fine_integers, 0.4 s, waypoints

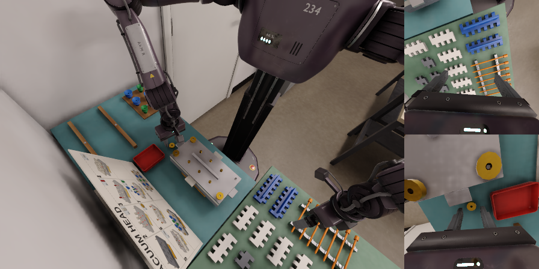R 372 -224 49, 0 0 -100, 92 -39 0, 40. L 401 330 182, 0 0 -100, -82 57 0, 110. Base. Camera 690 57 740, -51 -23 -83, -53 84 9
37223,-22373,4883,26216,17289,-33,4033,40117,32957,18215,14527,-27848,24,11000,0,0,0

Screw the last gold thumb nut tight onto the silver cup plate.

37127,-22307,1747,26226,17259,-24,4034,40121,32999,18211,14527,-27843,32,11000,2,-3,0
